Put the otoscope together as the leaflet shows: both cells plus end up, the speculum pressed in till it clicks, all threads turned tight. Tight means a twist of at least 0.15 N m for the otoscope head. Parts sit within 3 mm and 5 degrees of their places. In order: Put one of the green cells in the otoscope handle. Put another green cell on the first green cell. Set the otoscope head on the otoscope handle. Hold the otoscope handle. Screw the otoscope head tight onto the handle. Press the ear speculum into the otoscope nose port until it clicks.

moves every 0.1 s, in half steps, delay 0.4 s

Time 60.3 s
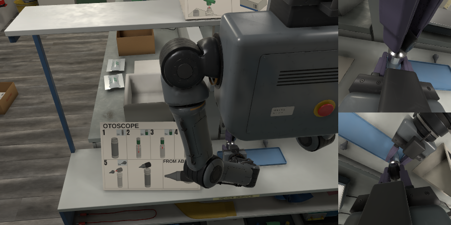C539 R565734490500600500456500410029e618673431 L564751493497541591600500504040e523673396

R500498500500498500500
hold
L500500500500500500460
hold
hold
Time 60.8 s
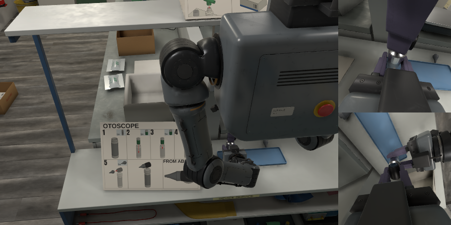C539 R565734490500600500476500403029e617673431 L564751493497541591600500504040e522673396

hold
hold
hold
R500500500500524500500
R500500500500568500500
R500498500500598500500
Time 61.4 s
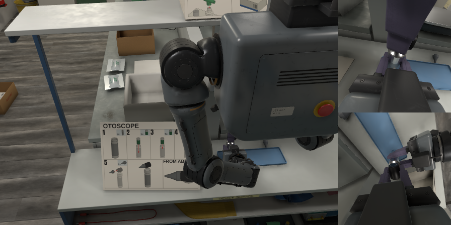C539 R565734490500600500476500403029e617673431 L565751493497541591600500504033e522673396

R500498500500606500500
R500500500500608500500
R500500500500608500500
R500498500500608500500
R500498500500608500500
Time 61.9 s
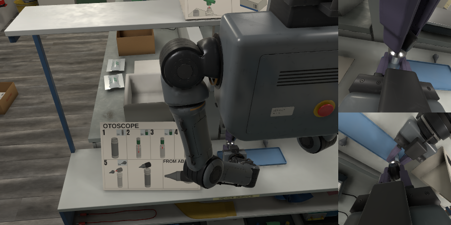C539 R564734490500600500416500445029e619674427 L564751493497541591600500504033e522673396

R500498500500606500500
R500498500500606500500
R500498500500606500500
R500500500500606500500
R500498500500606500500
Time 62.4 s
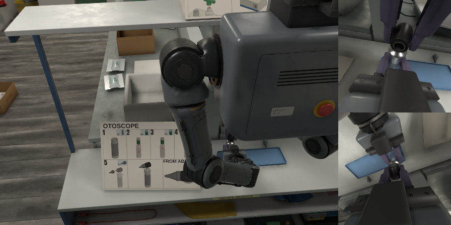C539 R565734490500600500406500535029e622674423 L564751493497541591600499504033e522673396

R500498500500606500500
R500498500498608499500
R498498499498608499500
R498498499498606499500
R500498500498606499500
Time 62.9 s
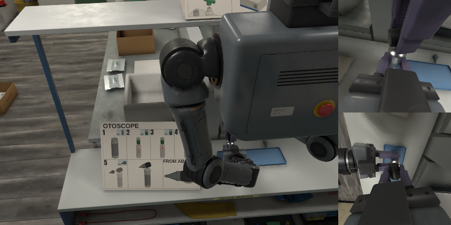C539 R565734490499600501481499598029e624675421 L564751493497541591600499504033e522673396

R500498500498608499500
R500498500500606500500
R498498501500606500500e485496517
R499498502498606501500
R499498502499608502500 L499500502502500501500
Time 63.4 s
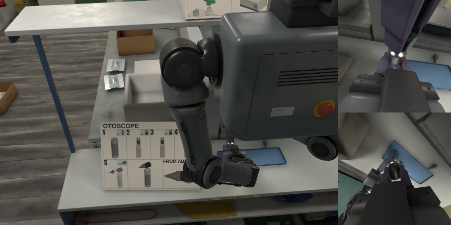C539 R565734490500600500575500566029e624675423 L564751493497541591600500504033e522673396

R500498500500608500500 L500500500
R500498500500606500500
R498498499500606500500
R500498500500606500500
R500498500500606500500e494498509
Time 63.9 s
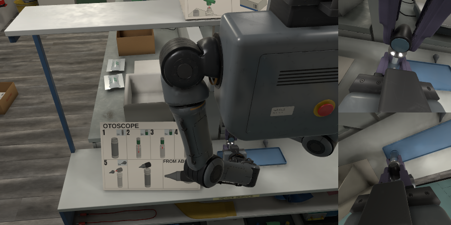C539 R565734490500600501595500470029e620674427 L565751493496541591600500504033e523673396

R500498500500590500500
R502498501498562499500e503500505
R499498502498534501500
R500498500500514500500
R500498500500504500500
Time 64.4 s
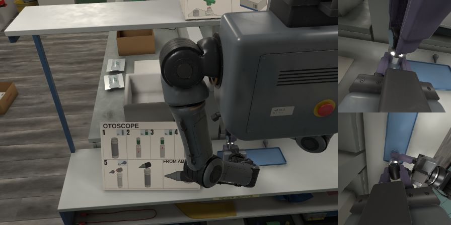C539 R565734490500600501529500404029e616673429 L565751493497541591600500503033e522673396

R500498500
hold
R500498500500502500521
hold
hold
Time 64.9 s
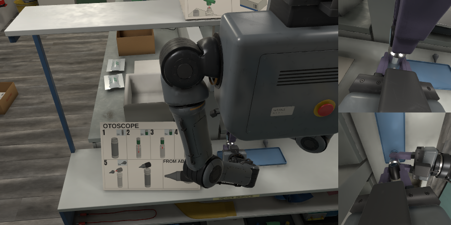C539 R565734490500600500515500401029e616673429 L565751493497541591600500503033e522673396

hold
hold
R500500500
R510496501
R526492503500498500500
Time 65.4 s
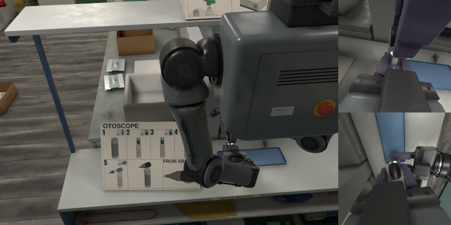C539 R565734490500600500514500401050e617673429 L564751493496541591600500504033e523673396

R551494510500488500500
R573500520502474499497
R585512529504454499500
R583526539507436498500
R575536543509428496496
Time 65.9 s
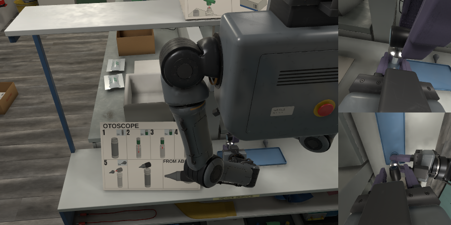C539 R570732491500600500518500402050e622673429 L564751493496541591600500504033e523673396

R575542545510424494500
R574546542510428494500
R568546539508434494500
R559542534508440494500
R552540530508446494500
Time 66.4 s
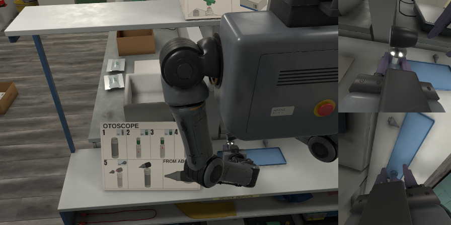C539 R593740501501600507570504428045e624675418 L564751493496541591600500504033e523673396

R545536526506454493500
R539532523505462495500
R530532518503470497500
R522536512503478497500
R512532507502488499500
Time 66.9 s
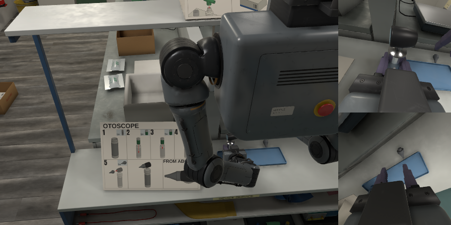C539 R609751510501599513597502476045e625675418 L564751493496541591600500504033e523673396

R505522503
R499512502
hold
hold
hold
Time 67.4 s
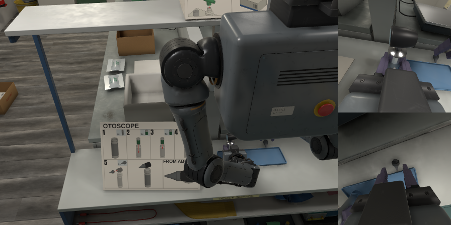C539 R614760513501599516600500493045e626675421 L564751493496541591600500504033e523673396

R504510499500502500500
R506522500500504500500
R504528499
R501530498
R499524498
R498516499
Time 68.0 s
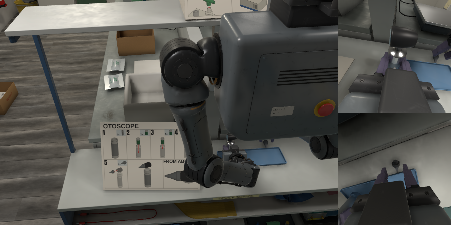C539 R615762513501599516600500492045e625674422 L564751493496541591600500504033e523673396

R500508500
hold
hold
R500500500500500500460
R500500500500500500460
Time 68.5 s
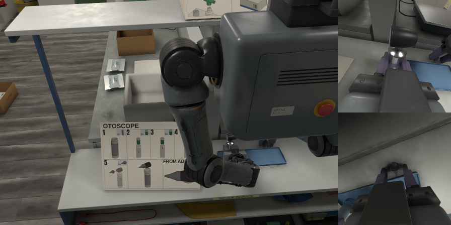C539 R615768513501599516600500491045e625674424 L564751493496541591600500504033e523673396

R500500500500500500460
R500500500500500500460
hold
hold
R500490500
R500472500
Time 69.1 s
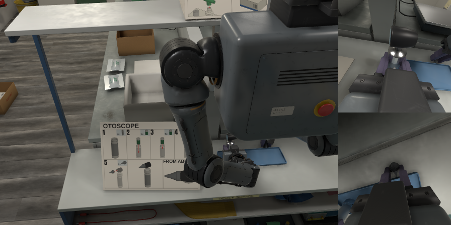C539 R615768513501599516600500491023e625674424 L564751493496541591600500504033e523673396

R497446497501494498500
R491420495499484496500
R479416486496466491500
R468430481493446486500
R459446475490432485500
